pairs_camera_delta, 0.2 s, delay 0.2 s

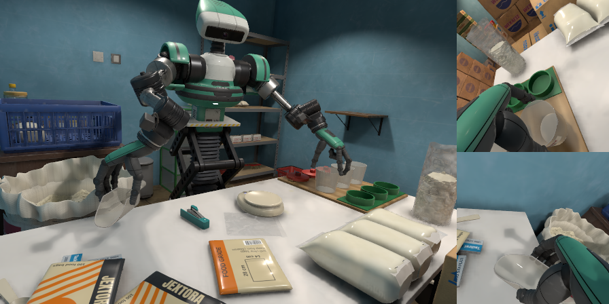R -245 101 605, -7 100 5, -100 -8 5, 51, tips 18 14 124, 20 80 125, 4 79 125, -13 78 121, -28 75 109. L 349 55 951, -7 97 23, -76 -20 61, 89, tips 15 6 125, 23 -96 127, 6 -101 125, -10 -40 65, -21 -39 59. Base. Camera 1083, 7 -97 -22

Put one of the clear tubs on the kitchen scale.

R: position x=-17 y=-61 z=+8 rotation rx=+2.8 ry=-7.5 rz=-1.2 grip=-15 thumb thumb_x=-1 thumb_y=+50 thumb_z=-19 index index_x=+0 index_y=-31 index_z=-8 middle middle_x=+0 middle_y=-16 middle_z=-4 ring ring_x=+1 ring_y=-6 ring_z=-1 little little_x=+1 little_y=-4 little_z=+0 | L: position x=-2 y=+21 z=+5 rotation rx=-0.1 ry=+0.0 rz=+0.0 grip=-6 thumb thumb_x=+0 thumb_y=-4 thumb_z=+0 index index_x=+0 index_y=-3 index_z=-1 middle middle_x=+0 middle_y=+2 middle_z=+0 ring ring_x=+0 ring_y=+0 ring_z=-1 little little_x=+0 little_y=+0 little_z=-1 | base forward=+0 left=+0 turn_left=+0.0
